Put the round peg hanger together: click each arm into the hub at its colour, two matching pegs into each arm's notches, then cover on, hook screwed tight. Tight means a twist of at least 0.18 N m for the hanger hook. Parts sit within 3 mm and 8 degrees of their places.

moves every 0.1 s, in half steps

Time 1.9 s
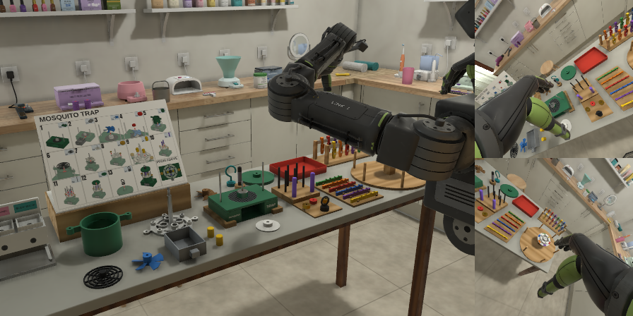C520 R674570591499600500447499585096t515488623i521606624m504606625r487607622l472604602e744567546 L556570568500600500552500415096t515512623i521394624m504394625r487393622l472396602e526549488

R499498497 L499498497
R499492497e500494500 L499492497
R499478497e500480500 L500478496e502480501
R499460497e494476508 L500462496e502466501
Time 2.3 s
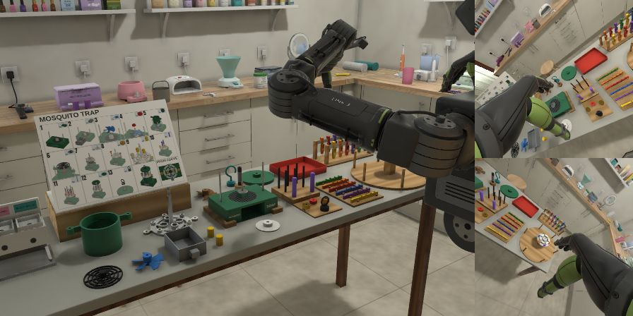C520 R675567591499600500447500585096t515488623i521606624m504606625r487607622l472604602e744565546 L556567568500600500552500415096t515512623i521394624m504394625r487393622l472396602e526547488

R500450496e486476515 L499452497e502460501
R497452496e489472515 L499452497e503458504
R497460496e501460498 L499460497e499462502
R499474497e516450481 L499476497e498472499
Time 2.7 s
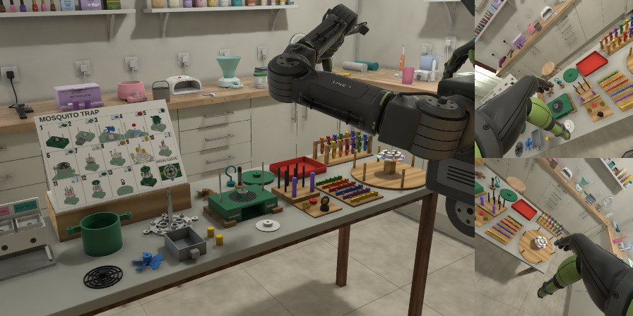C520 R674558591499600500447499585096t515488623i521606624m504606625r487607622l472604602e742558548 L556558568500600500552500415096t515512623i521394624m504394625r487393622l472396602e526538488

Re512468484
hold
L500498496
hold
R499498497
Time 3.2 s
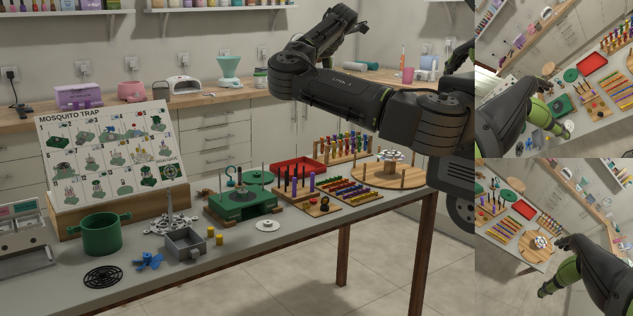C520 R674558591499600500447500585096t515488623i521606624m504606625r487607622l472604602e744554546 L556558568500600500552500415096t515512623i521394624m504394625r487393622l472396602e526537488

B501498501
B505491503
B510482506
B514472510
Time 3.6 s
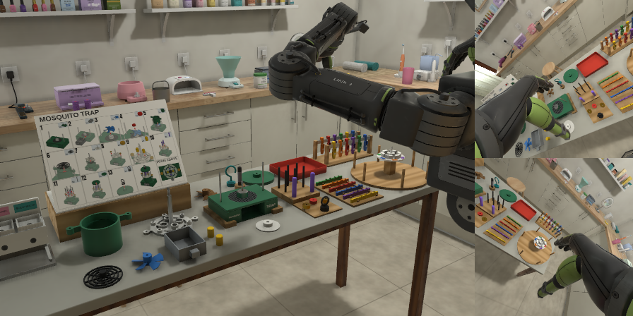C520 R675557594500600501447499585096t515488623i521606624m504606625r487607622l472604602e745554550 L556558569500600501553500415096t515512623i521394624m504394625r487393622l472396602e528537490

B519463513
B523456516
B526451517
B528447519
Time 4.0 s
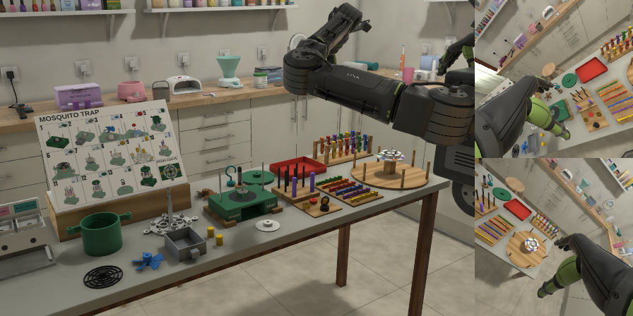C520 R680558614499600500443499582096t515488623i521606624m504606625r487607622l472604602e751554573 L563558584500600500557500417096t515512623i521394624m504394625r487393622l472396602e537537503

B530445520
B530444520
B529445519
B528448518
